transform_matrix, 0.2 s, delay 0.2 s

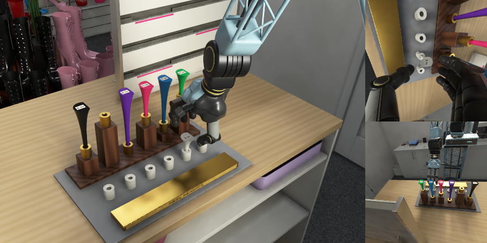R 746 -128 128, 40 0 -92, 91 13 40, 58, tips 0 -41 176, 30 39 178, 0 40 178, -30 39 178. Camera 34 353 736, 70 -44 -57, -51 -86 3
matrix: -0.117 0.908 0.403 0.746 0.992 0.127 0.002 -0.128 -0.049 0.400 -0.915 0.128; gripper: 0.058; thumb: 0.000 -0.041 0.176; index: 0.030 0.039 0.178; middle: 0.000 0.040 0.178; ring: -0.030 0.039 0.178

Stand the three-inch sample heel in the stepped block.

matrix: -0.117 0.907 0.404 0.747 0.992 0.127 0.001 -0.127 -0.050 0.401 -0.915 0.124; thumb: 0.000 -0.042 0.176; index: 0.030 0.040 0.178
